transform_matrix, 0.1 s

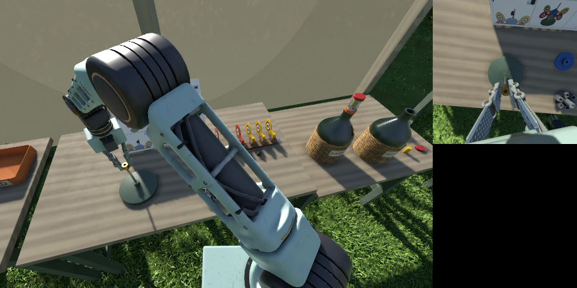R 394 470 180, 0 1 -100, 55 -83 -1, 20. Base. Camera -3 134 772, 63 0 -77, -1 -100 0
matrix: 0.833 0.553 -0.004 0.394 0.553 -0.833 0.009 0.470 0.002 -0.009 -1.000 0.180; gripper: 0.020
base: 0.000 0.000 0.000

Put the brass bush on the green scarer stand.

matrix: 0.833 0.553 -0.004 0.394 0.553 -0.833 0.009 0.471 0.001 -0.010 -1.000 0.175; gripper: 0.000
